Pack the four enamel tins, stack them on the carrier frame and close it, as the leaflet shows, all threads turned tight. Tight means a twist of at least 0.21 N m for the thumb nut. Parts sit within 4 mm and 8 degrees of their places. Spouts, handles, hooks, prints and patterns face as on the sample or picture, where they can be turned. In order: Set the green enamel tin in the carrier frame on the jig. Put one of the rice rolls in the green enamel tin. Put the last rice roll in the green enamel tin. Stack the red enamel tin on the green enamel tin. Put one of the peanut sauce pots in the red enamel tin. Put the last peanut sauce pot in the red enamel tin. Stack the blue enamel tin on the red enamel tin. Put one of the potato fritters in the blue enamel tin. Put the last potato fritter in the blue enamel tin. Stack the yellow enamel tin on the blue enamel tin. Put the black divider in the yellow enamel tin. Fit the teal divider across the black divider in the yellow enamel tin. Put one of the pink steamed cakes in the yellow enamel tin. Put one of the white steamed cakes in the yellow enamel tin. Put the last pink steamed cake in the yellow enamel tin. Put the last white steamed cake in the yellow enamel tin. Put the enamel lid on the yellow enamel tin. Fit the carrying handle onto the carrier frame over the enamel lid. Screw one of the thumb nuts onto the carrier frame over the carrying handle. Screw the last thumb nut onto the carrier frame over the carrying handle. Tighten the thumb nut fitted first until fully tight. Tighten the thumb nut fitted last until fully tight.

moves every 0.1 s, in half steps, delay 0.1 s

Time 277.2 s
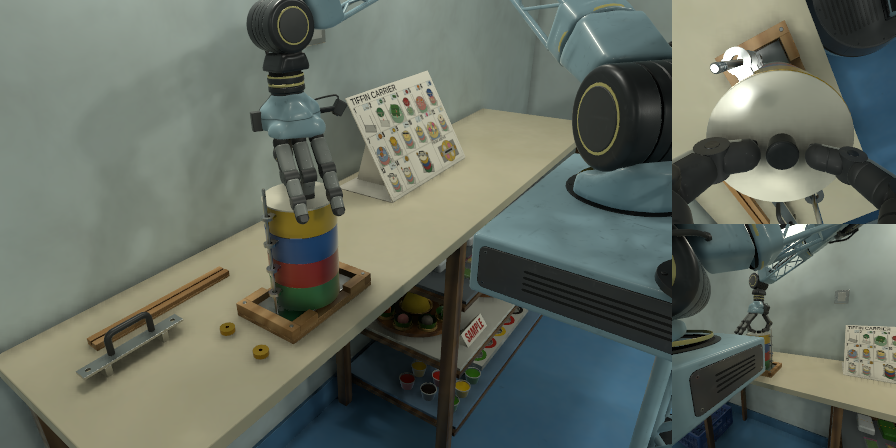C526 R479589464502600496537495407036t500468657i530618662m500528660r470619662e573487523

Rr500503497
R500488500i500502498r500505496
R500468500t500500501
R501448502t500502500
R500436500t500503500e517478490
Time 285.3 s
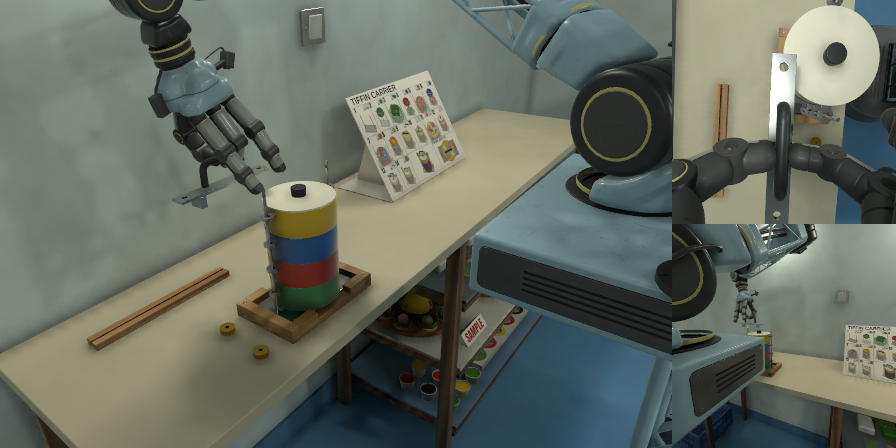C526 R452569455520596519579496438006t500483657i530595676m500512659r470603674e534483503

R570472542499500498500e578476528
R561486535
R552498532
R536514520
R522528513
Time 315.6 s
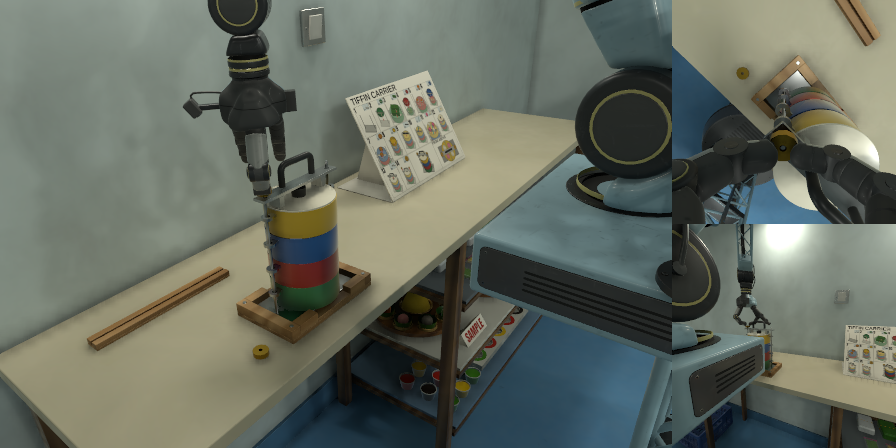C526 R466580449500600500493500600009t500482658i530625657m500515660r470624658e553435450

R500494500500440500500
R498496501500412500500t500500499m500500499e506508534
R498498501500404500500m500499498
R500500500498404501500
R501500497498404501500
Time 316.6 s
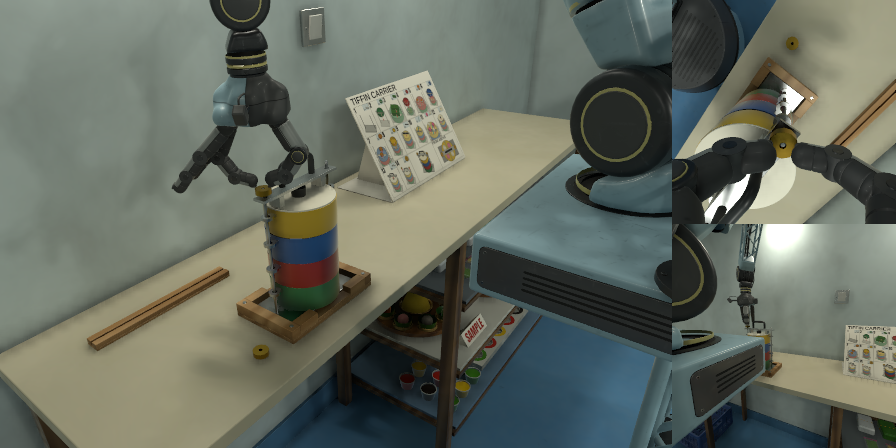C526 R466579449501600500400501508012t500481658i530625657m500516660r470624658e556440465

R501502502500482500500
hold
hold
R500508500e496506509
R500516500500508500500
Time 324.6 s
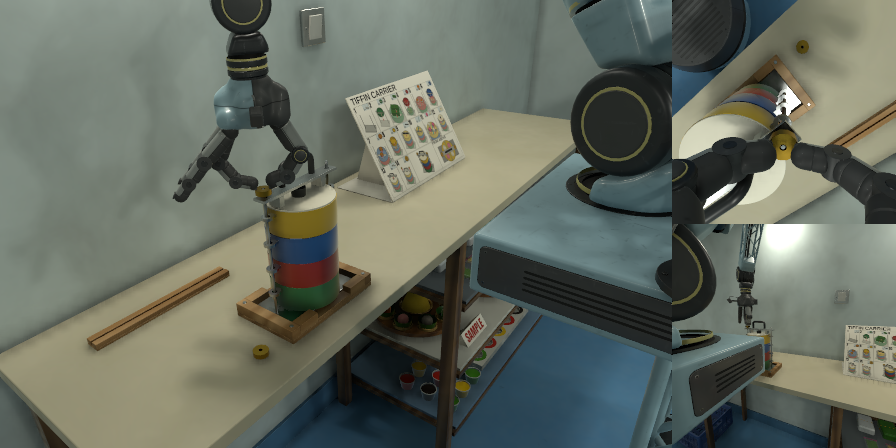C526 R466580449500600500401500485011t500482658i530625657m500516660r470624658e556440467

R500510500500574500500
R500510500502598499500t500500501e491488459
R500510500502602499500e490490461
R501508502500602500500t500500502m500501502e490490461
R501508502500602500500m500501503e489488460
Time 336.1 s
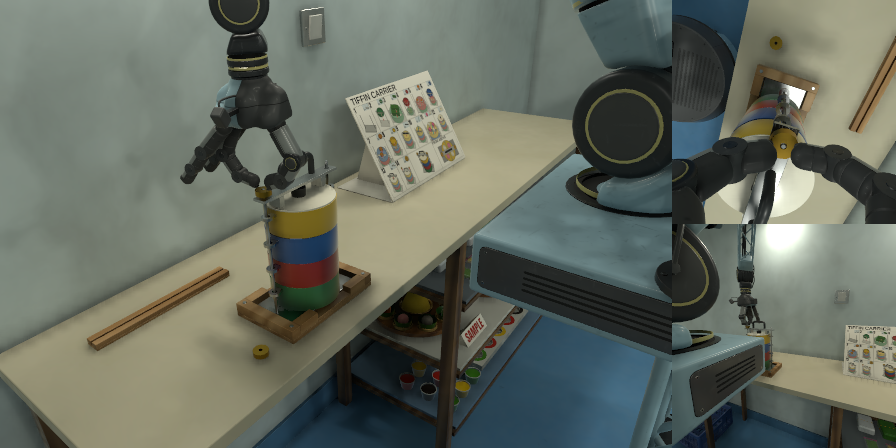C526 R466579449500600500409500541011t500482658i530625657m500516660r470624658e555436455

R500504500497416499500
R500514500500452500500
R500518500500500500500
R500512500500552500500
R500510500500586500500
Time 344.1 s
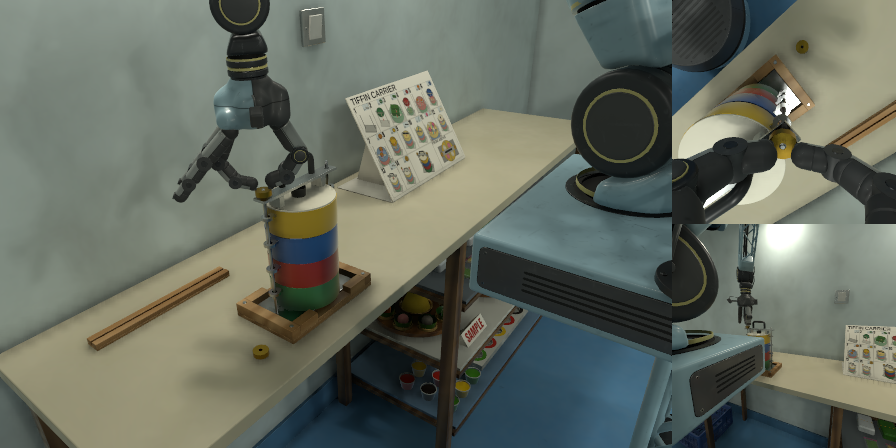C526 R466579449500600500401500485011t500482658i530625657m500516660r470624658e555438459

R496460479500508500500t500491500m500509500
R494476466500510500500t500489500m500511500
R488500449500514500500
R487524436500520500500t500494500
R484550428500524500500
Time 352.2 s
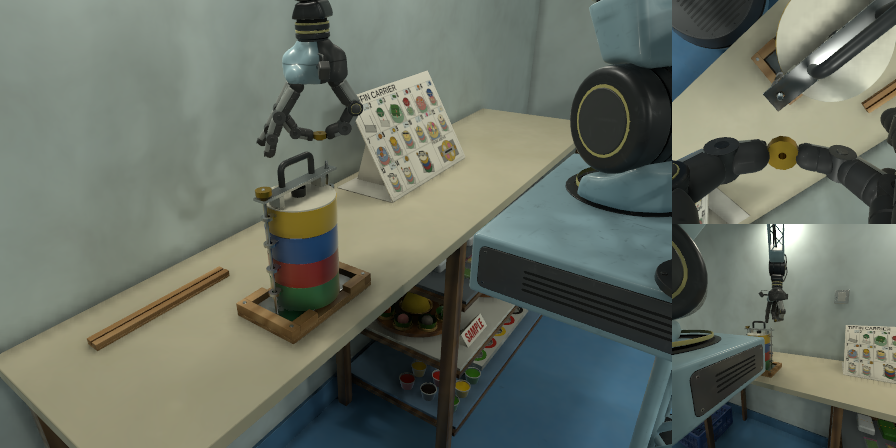C526 R489573490500600499401500485021t500476657i530595676m500520659r470605672e576433463

hold
hold
R503504482500498500500
R509510464
R511514453
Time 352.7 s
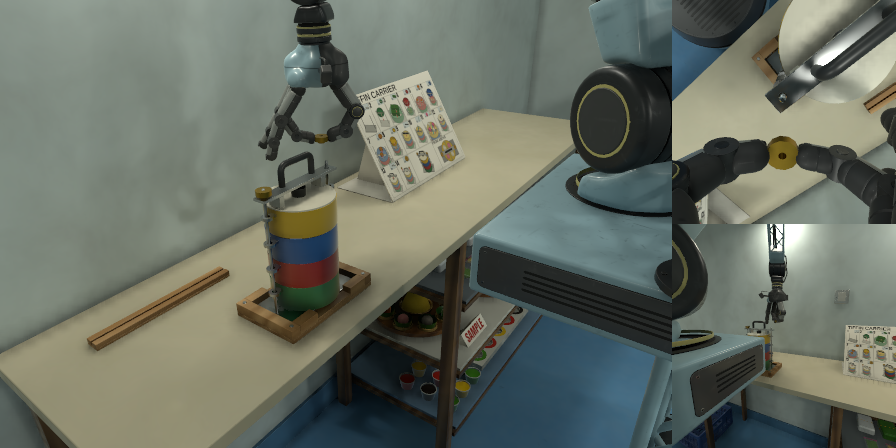C526 R489575488500600500401500484021t500476657i530595676m500520659r470605672e575433463

R509514457
R506516471
R504516484
R502512492
hold
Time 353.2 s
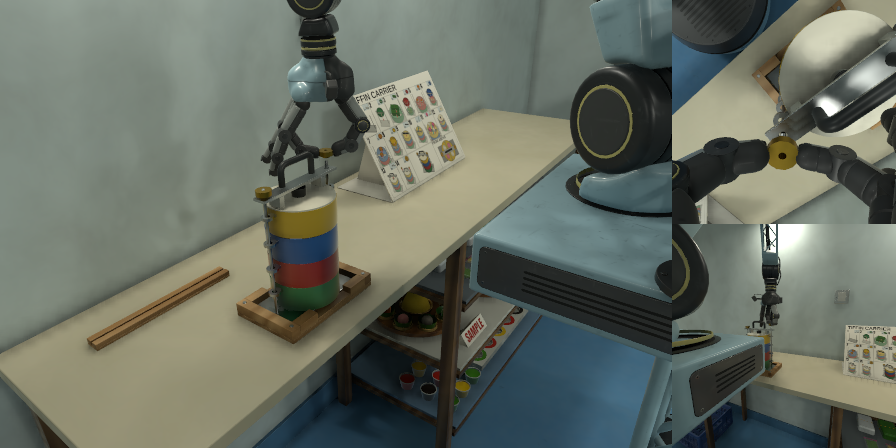C526 R491579480500600500401500484021t500476657i530595676m500520659r470605672e575432460

hold
R501498502
hold
hold
R500502500
R500508500
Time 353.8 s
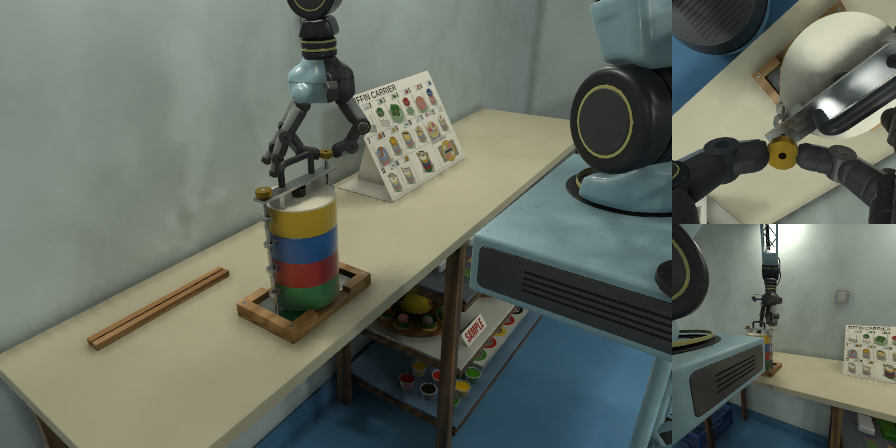C526 R491579480500600500401500484021t500476657i530595676m500520659r470605672e574432460

R500512500
R500512500
R500510500
R500510500
R500512500
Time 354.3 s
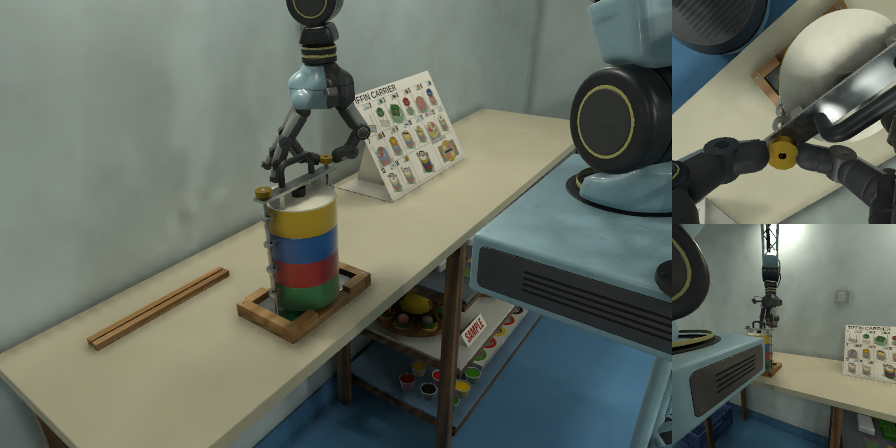C526 R491582480500600500401500484021t500476657i530595676m500520659r470605672e573433461

R500512500
R500510500
R500498500
hold
hold
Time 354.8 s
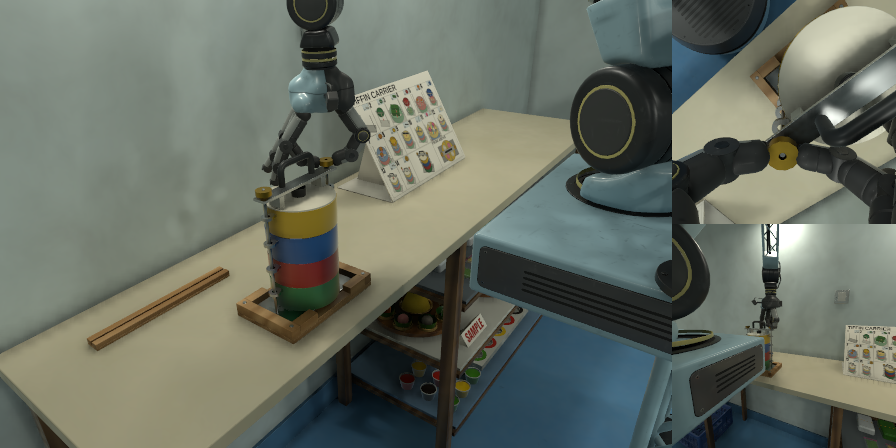C526 R491583480500600500401500484020t500476657i530595676m500520660r470605672e572434462

hold
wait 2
R500500500500538500500
R500500500500578500500
R500500500500596500500
R501500502502596499500
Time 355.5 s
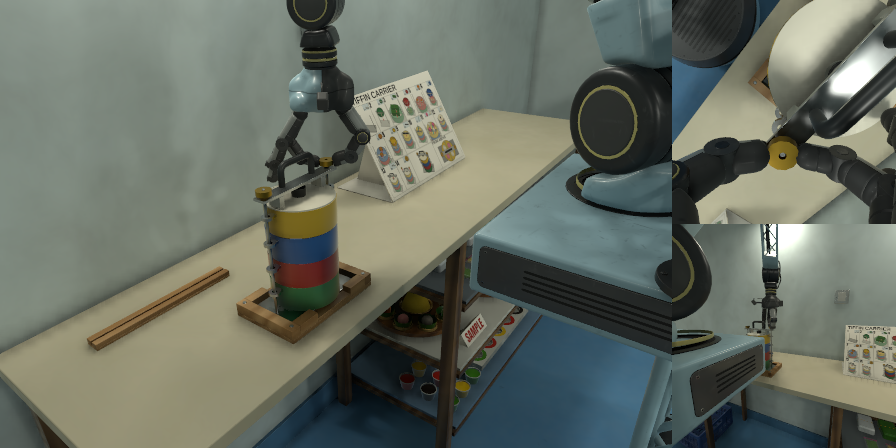C526 R491583480500600500401500510020t500476657i530595676m500520660r470605672e571433459

R501500502502598499500
R500500500500598500500
R502500499500596500500e491496482
R502500499500594500500
R500500500501594497500
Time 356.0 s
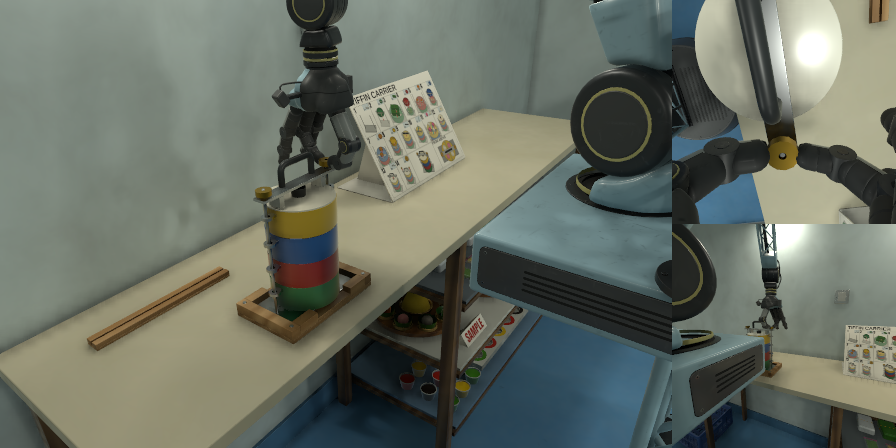C526 R491583480499600500444500583020t500476657i530595676m500520660r470605672e568431452

R500500500502580499500
R500500500500544500500
R500500500500514500500
hold
R500500500
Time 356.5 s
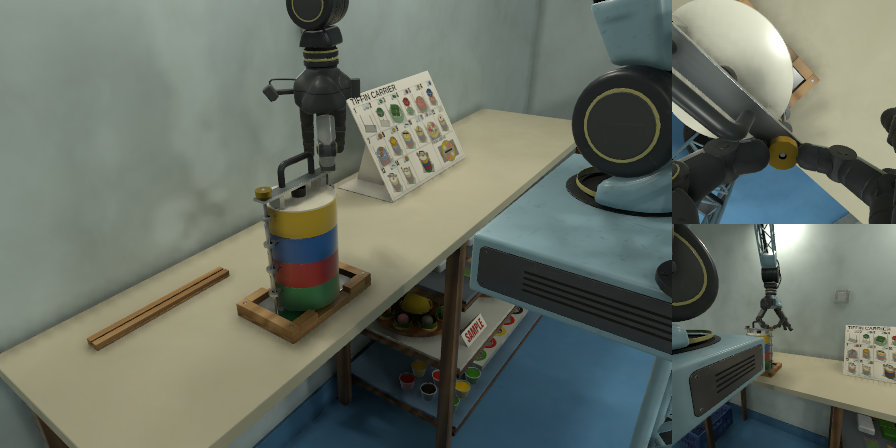C526 R492583480500600500494500600020t500476657i530595676m500520660r470605672e566431449

Rt500504498m500493497r500502499
Rt500501500m500498500r500501500
Rt500499500m500501500
hold
Rt500499500
Rt500499500m500501500
Rt500496500i500502499m500504500r500502499
Rt500495500m500505500
Rm500503500
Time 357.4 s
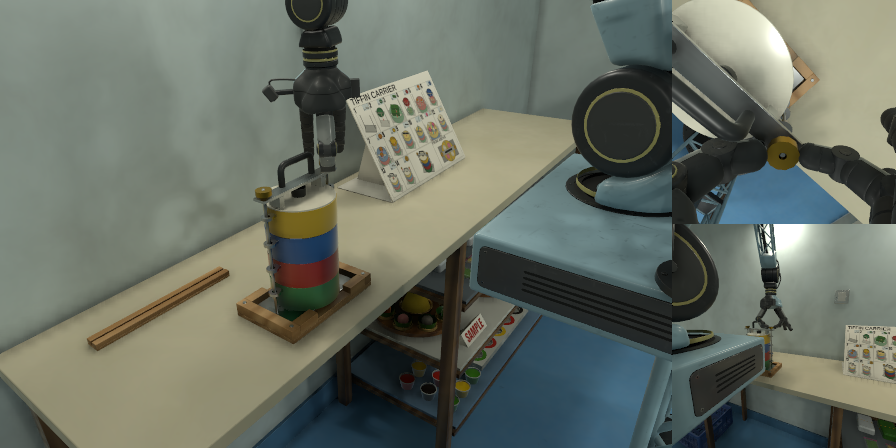C526 R492583480500600500494500600026t500474657i530595676m500523660r470605672e566431449

Rt500499500i500514493m500502500r500509494
Ri500517490r500513490
Ri500516490r500512491
Rt500501501i500513491r500511491
R500498500i500513490r500507494
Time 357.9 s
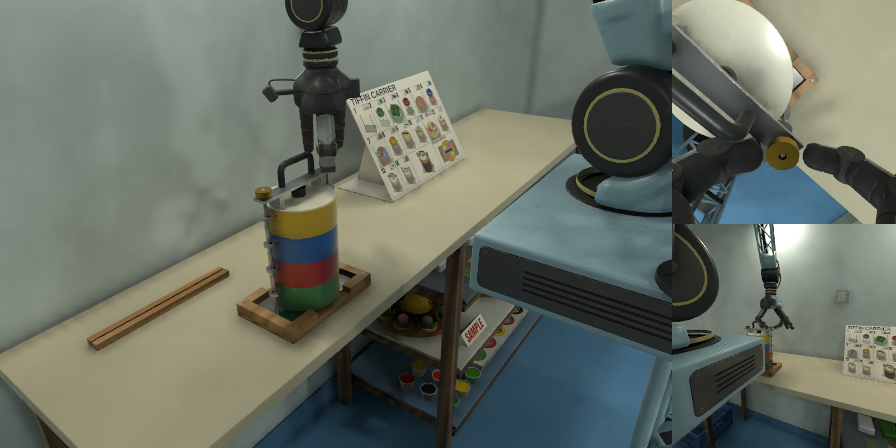C526 R492583480500600500494500600032t500471657i530611668m500526660r470616664e566431449

R500494500i500510492r500505495
R500486500
R500480500i500504496r500502498
R500480500
R500484500
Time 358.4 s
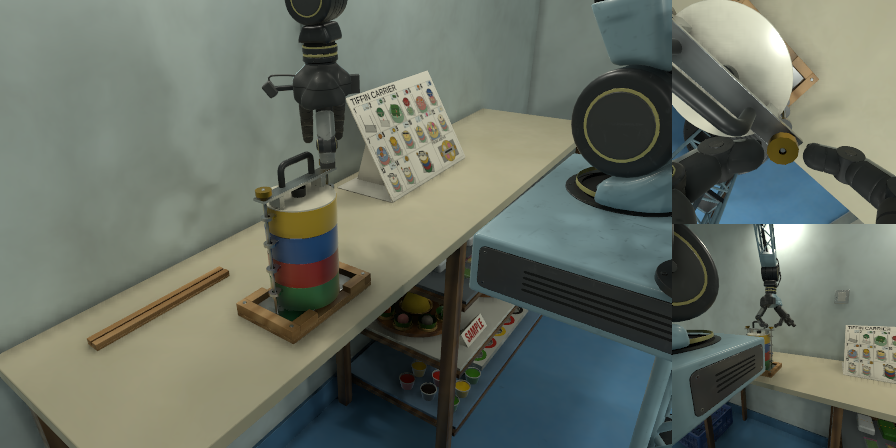C526 R492580480500600500494500600032t500471658i530622659m500526660r470624657e567430448

Ri500504496
hold
hold
R500500500500464500500t500501500i500503497m500499500
R499500498498426501500t500505500m500495500
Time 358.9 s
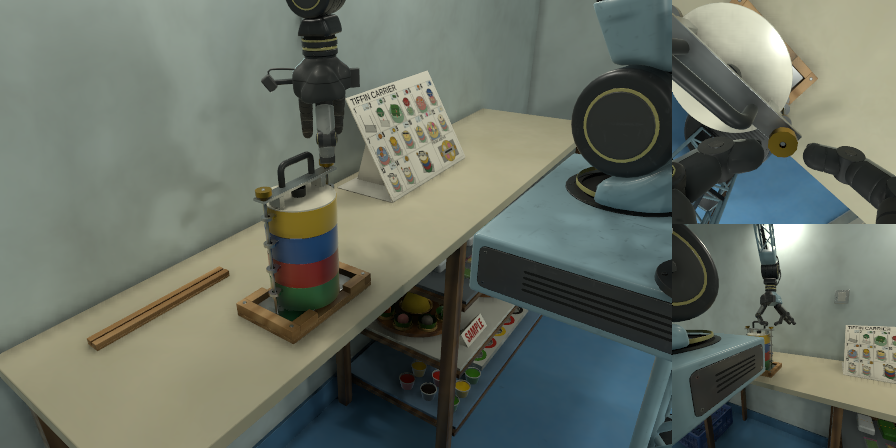C526 R492578480500600500494500600032t500471658i530622660m500526660r470625657e568430447

R500500500498408501500t500508500
R498500501500408500500t500506500m500495500
R499498498501408502500t500503500m500495500e514504522
R499498498499406503500t500502500m500495500
R500500500498408501500t500502500m500495500
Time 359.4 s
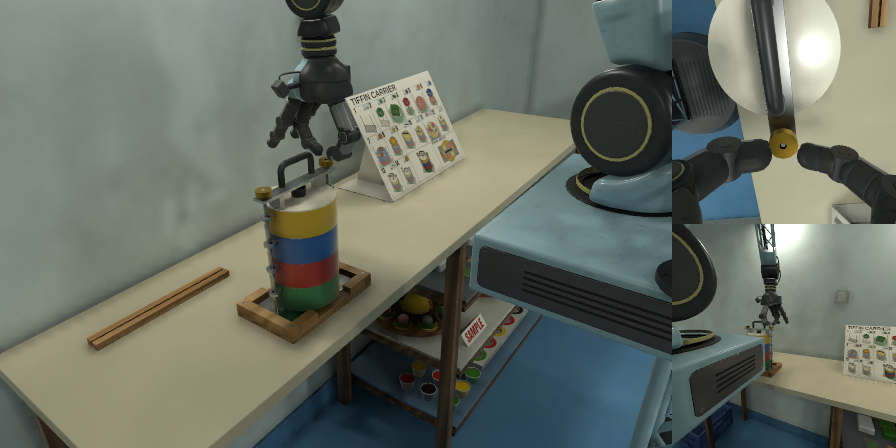C526 R491578480500600500427500569020t500478658i530621661m500521660r470625657e570430451

R500500500500406500500t500503500m500497500
R499500498500406500500t500500499m500498499
R502500499500414500500t500503498i500502498m500495497r500497503
R500500500500446500500t500502500i500504496m500499500r500500501
Rt500502499i500503497m500497499r500499501
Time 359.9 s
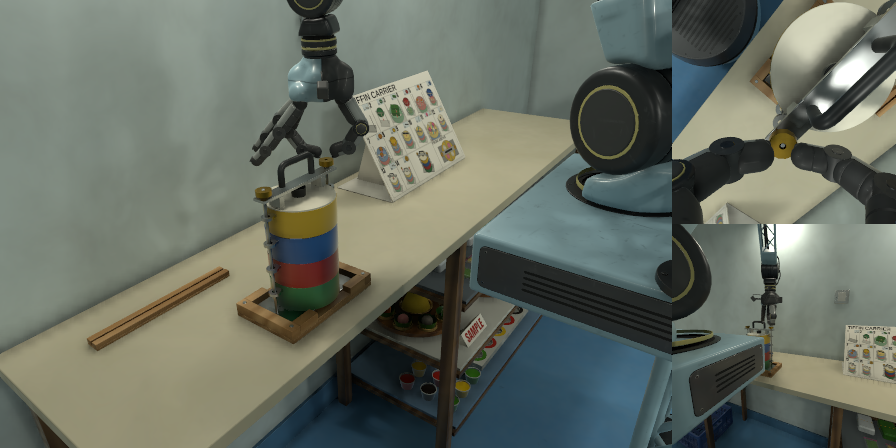C526 R491578479500600500400500493012t500480658i530620661m500515659r470624657e573431456

Rt500501501i500505495m500502502r500501499
Rt500501500i500505496m500502501
Rr500504497
R501502502
Ri500504496r500502498
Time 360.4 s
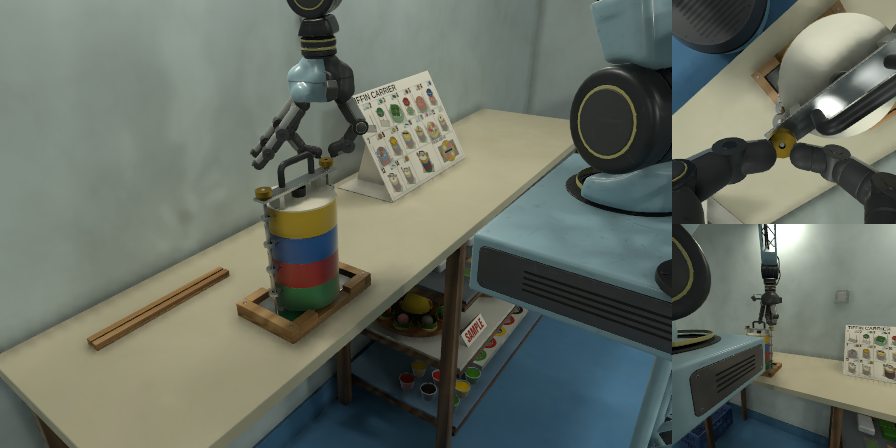C526 R491578480500600500401500484010t500482658i530621660m500515660r470622659e573431457

Rr500501499
hold
R500500500498500501500i500504496
Ri500503497
hold
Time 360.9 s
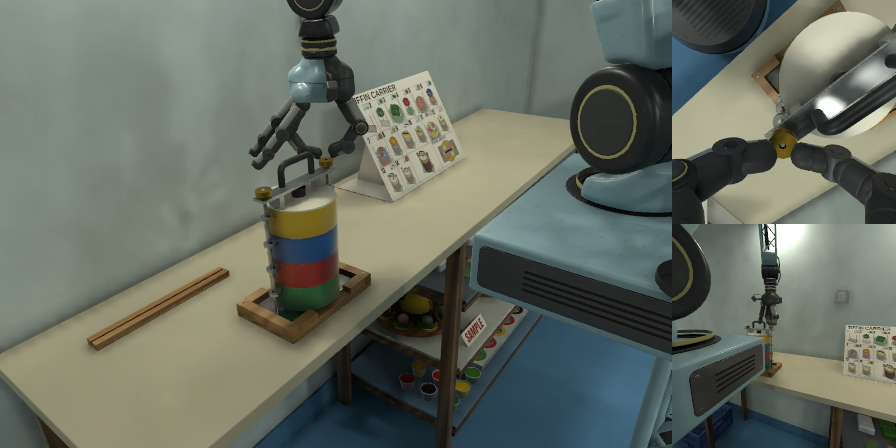C526 R491579480500600500401500484011t500482658i530621660m500516660r470625657e573432457

R500502500
R500510500
R500518500500510500500i500503497
R500514500500542500500
R500508500501576497500
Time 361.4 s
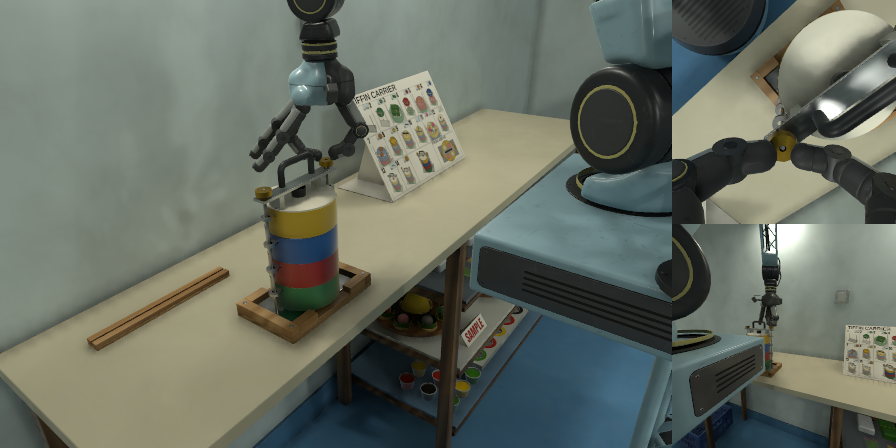C526 R491580480499600499401499487010t500482657i530620661m500516659r470625657e573432458

R500508500501594497500t500499501i500505495m500501501
R501508502499598498500t500500501i500504496m500499500r500498502
R501508502500598500500t500502500i500501499m500496499r500493506e489498486
R501508502500598500500t500503499i500496503m500495498e489500486
R501508502502596499500i500494505r500493506e488498484
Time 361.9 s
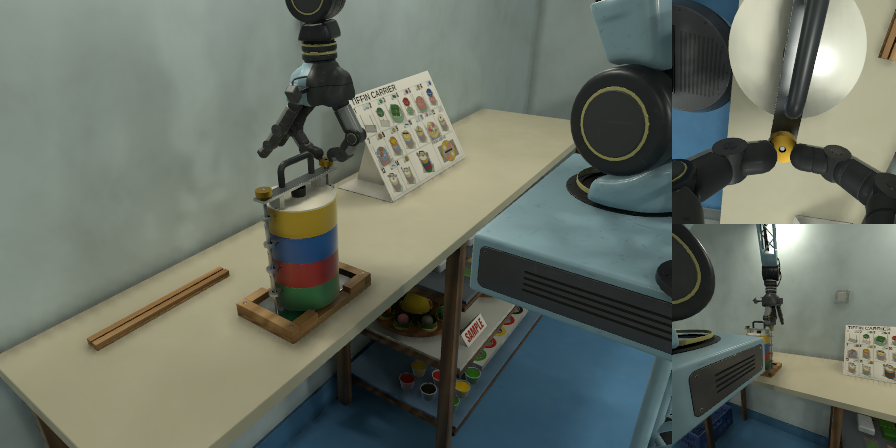C526 R491580480500600499420500559009t500482656i530619662m500515658r470623658e569431453

R500506500502594499500i500494505m500497499r500492506
R501506502502594499500t500502501i500496503m500499501r500492506
R499502503500580500500t500501501r500492506
R499492503500546500500t500500502i500500499m500502502r500493505
R499488503500502500500i500503498m500503502r500497502
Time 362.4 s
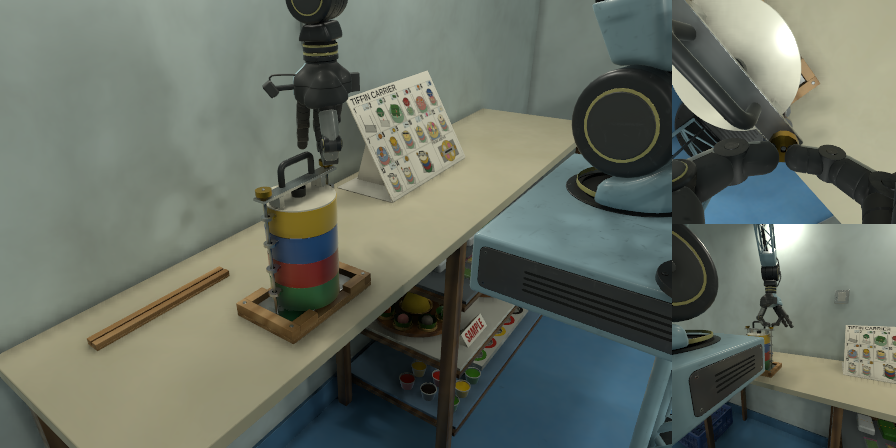C526 R492580480500600500487500599004t500484656i530610669m500511657r470612667e567430448

R500490500500454500500t500499502i500514489m500504503r500513490
R500496500500422500500t500498501i500516487m500504502r500516488
R497500499500408500500i500511491r500514488
R499500498500406500500
R499498498498408501500i500505496r500504496
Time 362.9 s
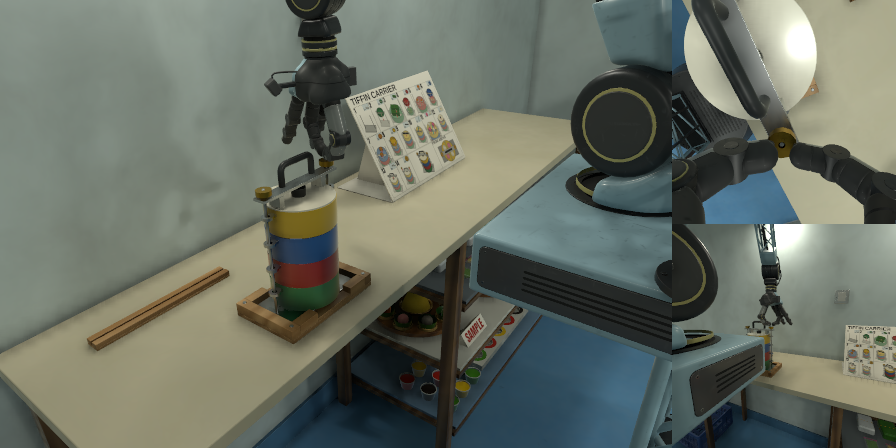C526 R491579480500600500450500587010t500482658i530620661m500515660r470621660e568430449

R500500500498408501500e515504524
R500500500499408503500r500505496
R500500500499406503500r500505496
R499498498500404500500
R500504500500422500500
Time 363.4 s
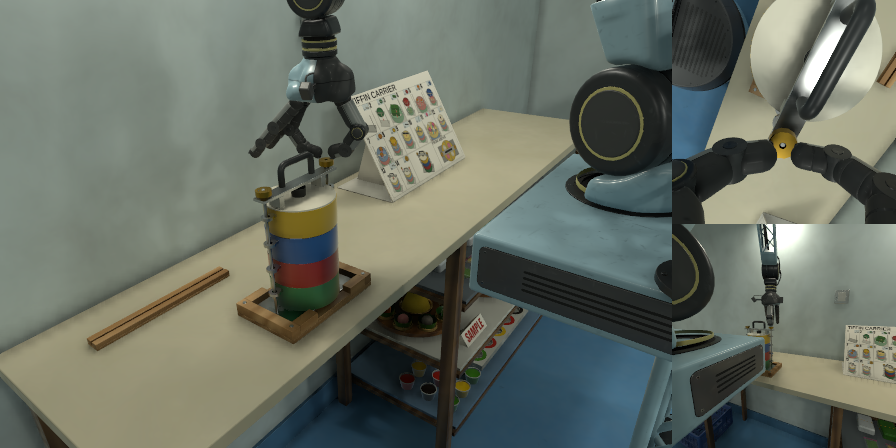C526 R491579480499600500404500529011t500482658i530625657m500516660r470622659e572431454

R500514500500458500500
R502518499500506500500
R500512500500554500500
R500508500500586500500t500500501
R501508502499598498500e486498485
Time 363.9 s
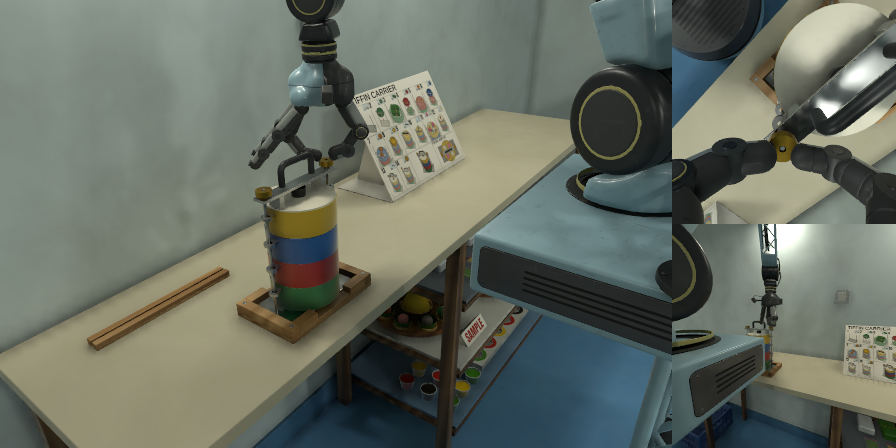C526 R491580480500600500400500500011t500482657i530625657m500516659r470624658e571432456

R501508502499600498500t500500502m500501502e486500488
R501508502499598498500e486498485
R501508502502596499500m500501503e485498483
R501508502502596499500t500500503
R503508501500596500500
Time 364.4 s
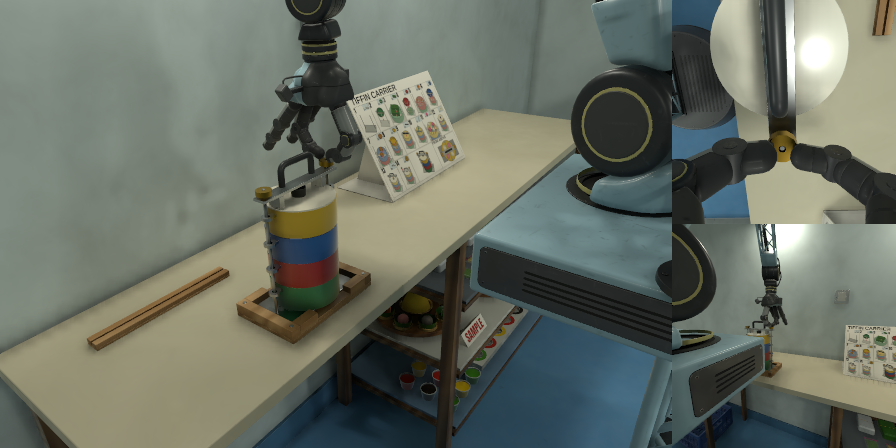C526 R491580480500600500434500575010t500482657i530625657m500515659r470624658e568431451

R503508501499596498500m500502503
R501504502499572498500
R500496500500536500500t500499502
R500492500500488500500
R500494500500444500500m500502502
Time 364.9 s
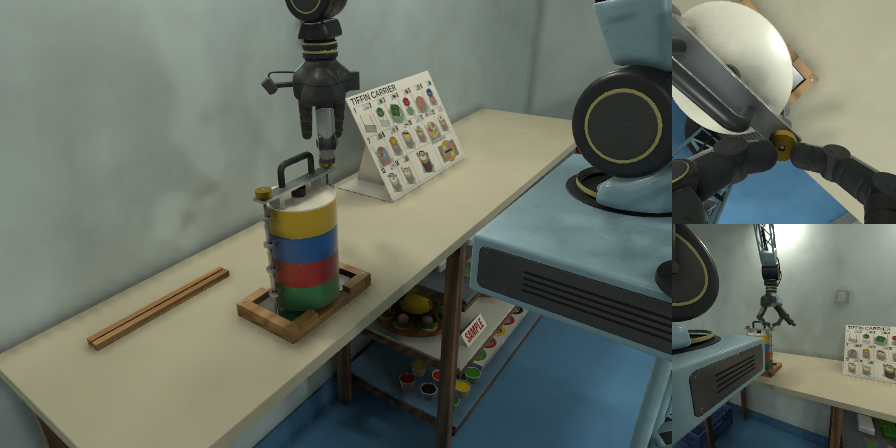C526 R492579480499600499494501600010t500482659i530625657m500516661r470624658e567430447

R498498501500416500500t500500499m500500499
R500500500501408502500
R499500498501406502500m500499498
R499498498500406500500t500500499
R499500498498408501500e513504525
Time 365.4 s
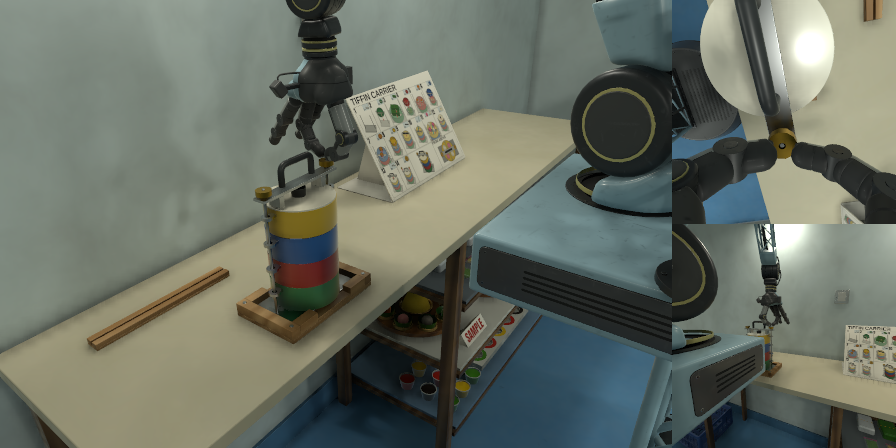C526 R491579480499600500433500574011t500482658i530625657m500516661r470624658e569430449

R500500500498408501500
R502500499498406501500
R499500498500406500500
R499508498500432500500
R500516500500470500500
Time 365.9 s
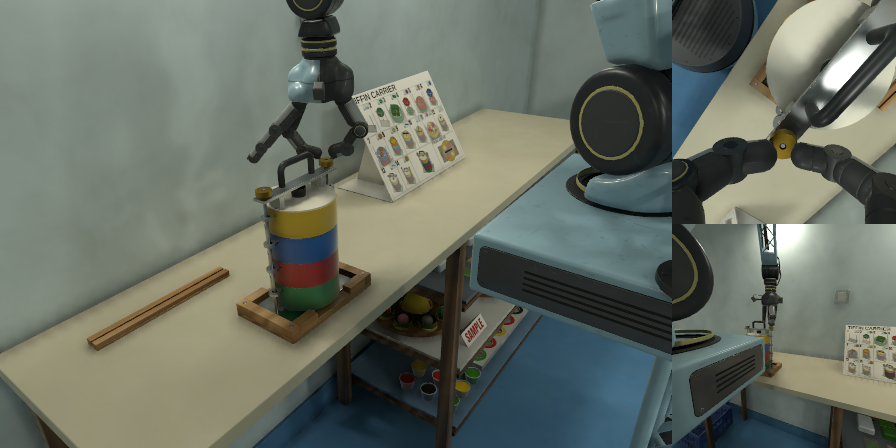C526 R491579480500600500400500499011t500482658i530625657m500516660r470624658e572431455

R501516502500520500500
R501510502500566500500
R501508502500592500500
R501508502500600500500m500501502
R501508502499600498500t500499502e487500487
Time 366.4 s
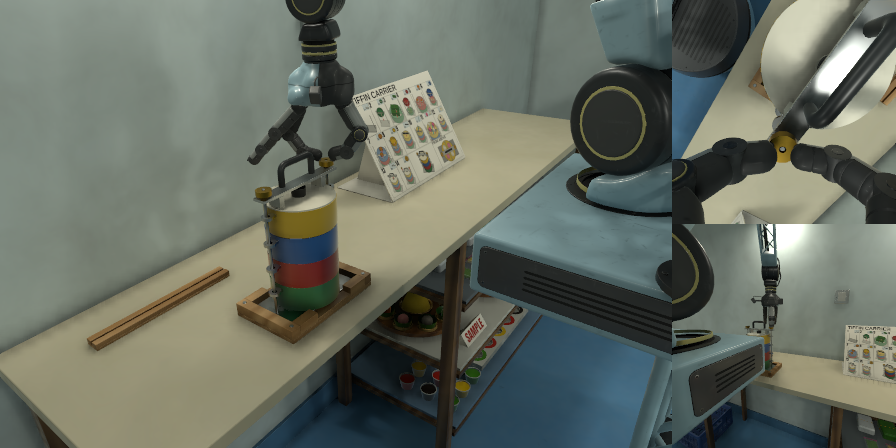C526 R491580480500600500402500522010t500482657i530625657m500516659r470624658e570431453

R501508502499598498500e487500489
R501508502499596498500m500501503e487500487
R503508501502596499500t500499503m500502503e486500485
R503508501502596499500
R503508501502590499500m500502503
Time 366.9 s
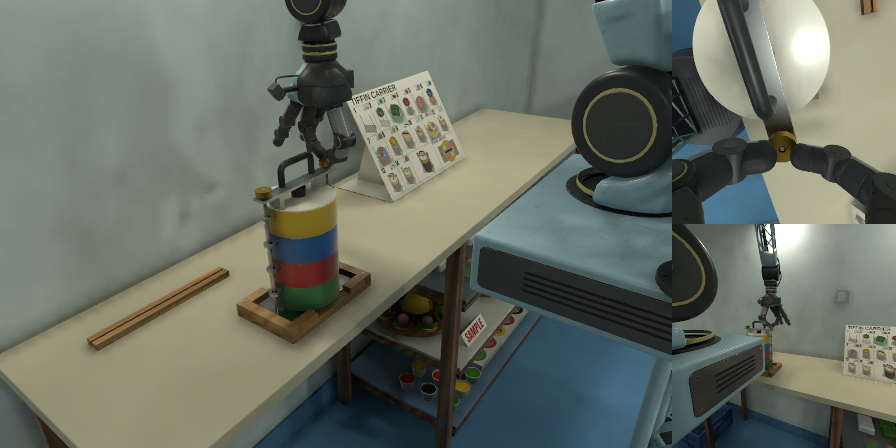C526 R491580480500600500452500588010t500482657i530625657m500515659r470624658e567430449

R503500501499562498500
R501492502500524500500m500503503
R501492502500474500500
R499494498500432500500
R500500500500412500500t500500499m500499499
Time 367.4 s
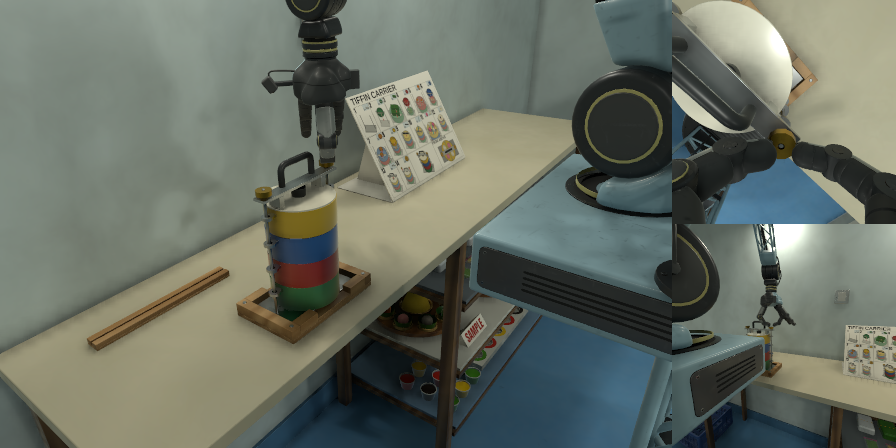C526 R492579480500600500486500599013t500481659i530625657m500517662r470624658e567430446

R498500501498408501500m500498498
R499500498498408501500
R499500498498406501500t500500499m500499499
R499500498501406502500
R500498500501406502500e514504522
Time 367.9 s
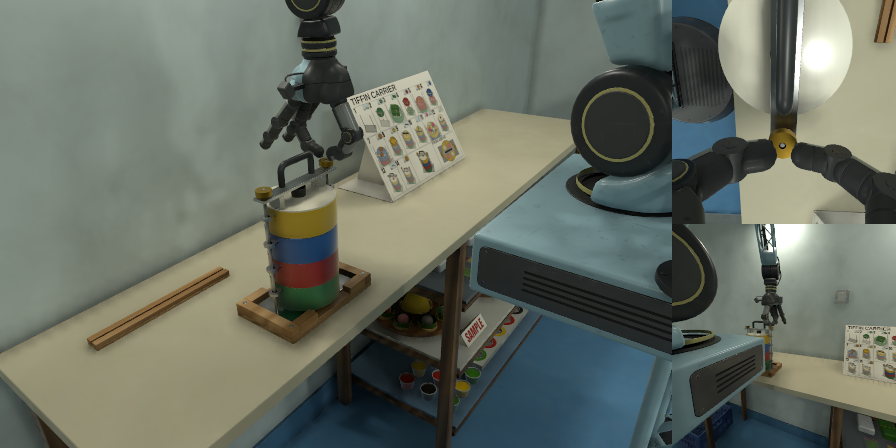C526 R491579480500600499418500557011t500481658i530625657m500516660r470624658e569430450

R502498499500406500500
R500500500498412501500
R499502498498442501500
hold
hold
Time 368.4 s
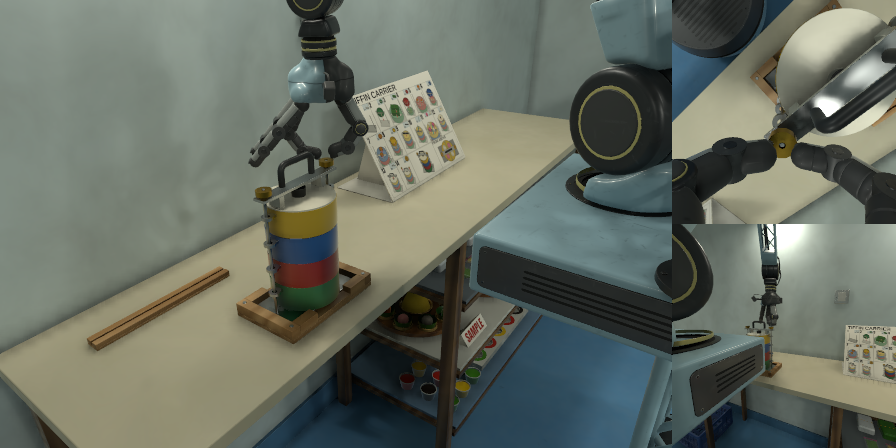C526 R491579480500600500401500486011t500482658i530625657m500516660r470624658e572431455

hold
R501508502
R501518502500508500500
R500516500500540500500
R500510500500574500500
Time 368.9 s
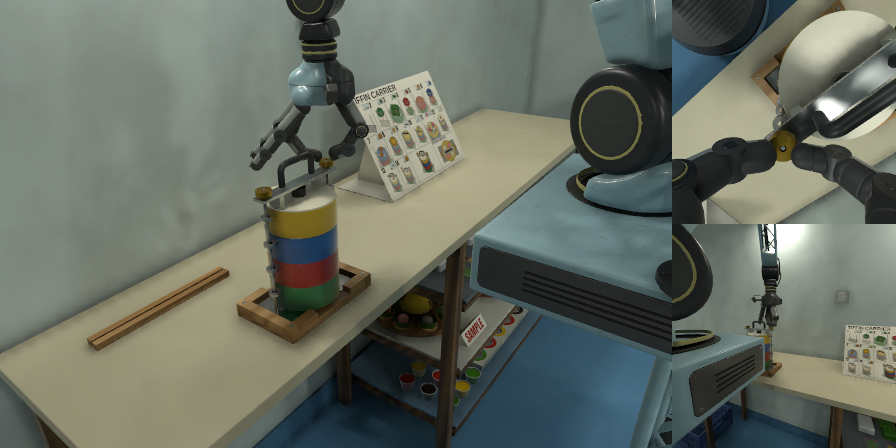C526 R491580480500600499401500486011t500482657i530625657m500516659r470624658e571432456

R501508502501594497500
R501508502501598497500t500500502m500501502
R501508502499598498500
R501508502500596500500
R501508502500596500500
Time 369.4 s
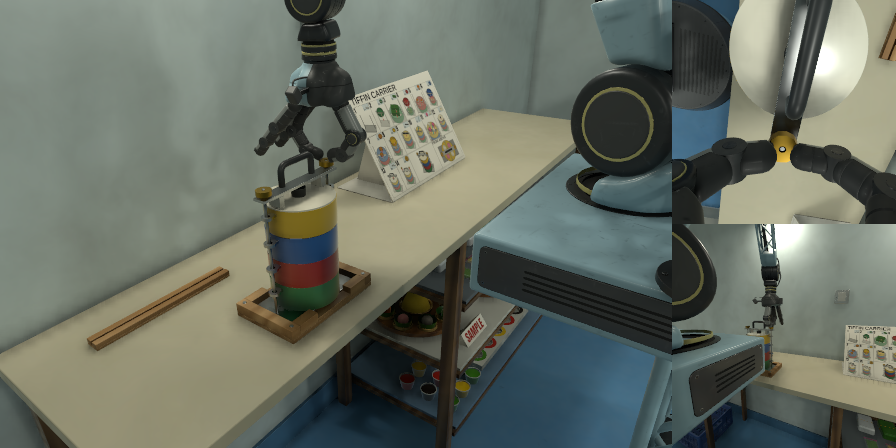C526 R491580480500600500419500559010t500482657i530625657m500515659r470624658e568431450

R501508502502594499500t500500503m500502503e489500490
R501508502501594497500
R501506502499584498500
R501498502500550500500
R501492502500508500500t500499502m500503503
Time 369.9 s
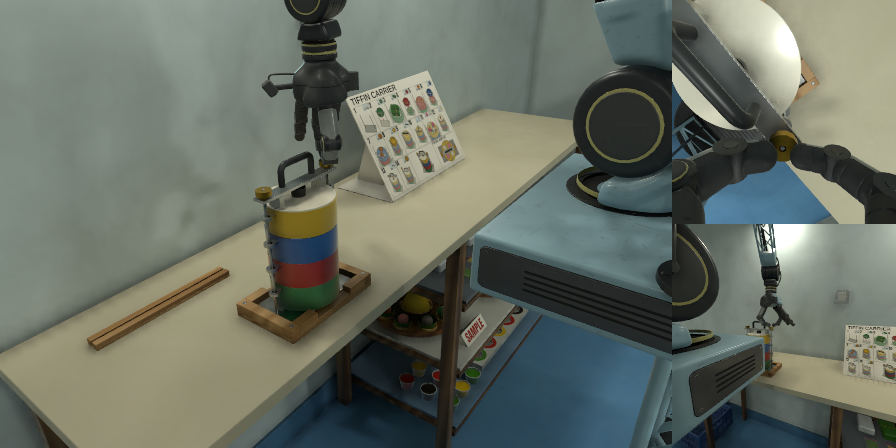C526 R491580480500600499487501599010t500482658i530625657m500515660r470624658e566430446

R500494500500458500500
R499496498500424500500t500500499m500500499
R499498498501408502500m500499498
R500500500501408502500
R500500500498408501500t500500499m500499499
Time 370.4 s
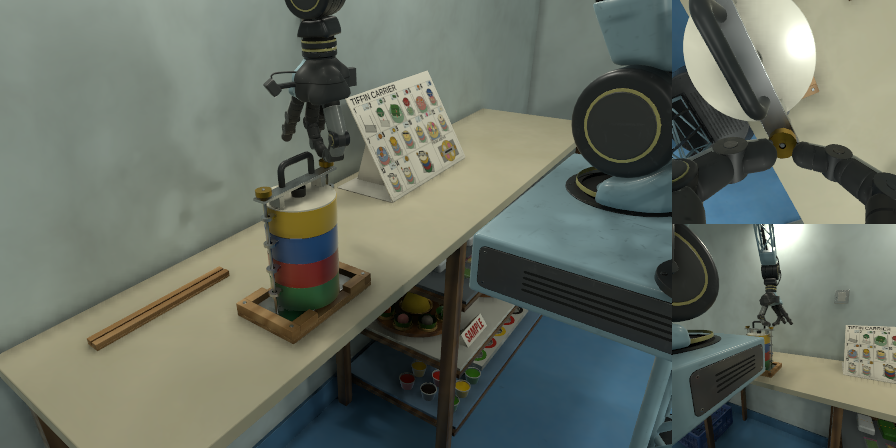C526 R491579480500600500452500588012t500482659i530625657m500517661r470624658e567430447

R500500500498408501500
R500500500500406500500
R501500497500408500500
R499500498500408500500e513506525
R500502500498418501500
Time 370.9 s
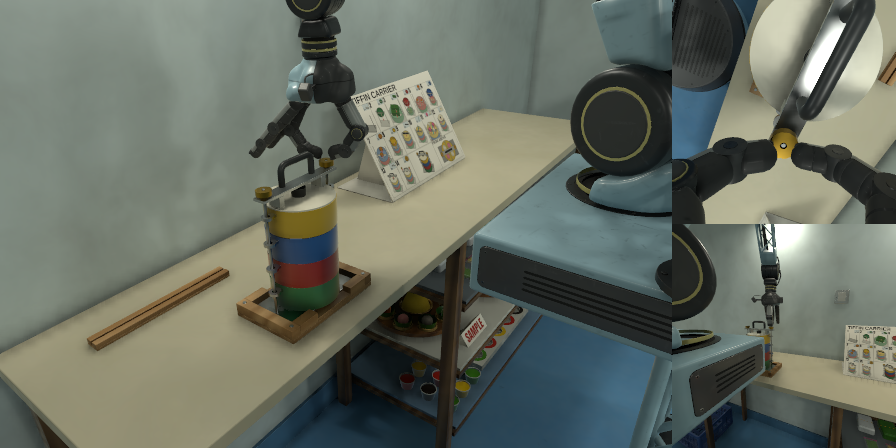C526 R491579480500600500403500523011t500482658i530625657m500516660r470624658e570430451

R501510502498452501500
R499518498500496500500
R497514499500544500500
R500508500500580500500
R501508502500596500500
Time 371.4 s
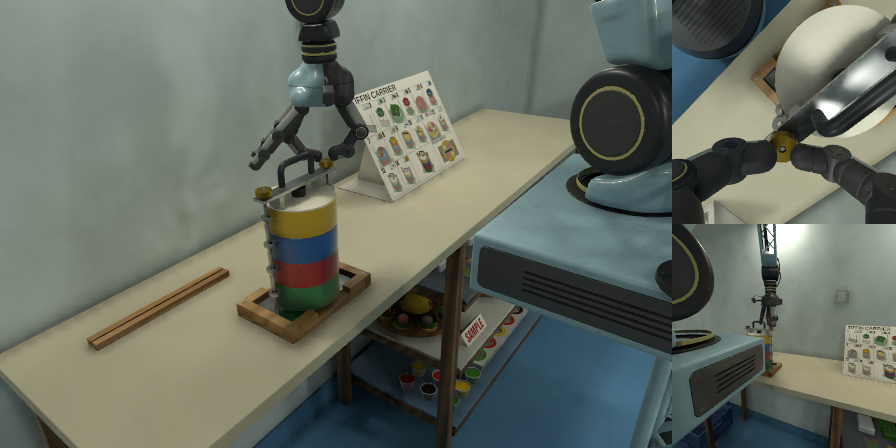C526 R491580480500600500400500497010t500482657i530625657m500515659r470624658e570431454

R501508502501598497500t500500502m500501502
R501508502499596498500
R501508502500596500500
R501508502500596500500m500502503
R501508502501594497500t500499503
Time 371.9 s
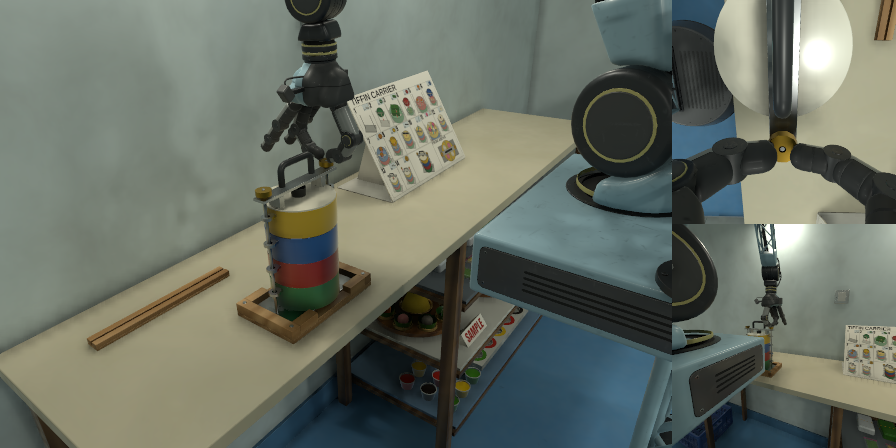C526 R491580480499600499431500572010t500482657i530625657m500515659r470624658e567430449

R501508502501594497500
R503506501502582499500
R503498501500548500500m500503503
R501492502500504500500m500503503
R498492501500456500500e511498510
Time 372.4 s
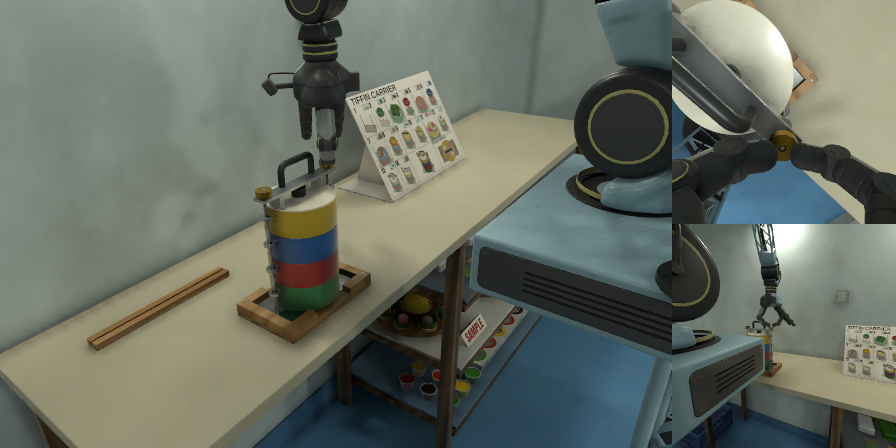C526 R492580480500600500493500600010t500482658i530625657m500516660r470624658e565430444

R499496498500422500500t500499500
R500500500498408501500t500500499m500499499
R500500500498408501500m500498498
R499500498499408503500
R499500498501408502500t500500499
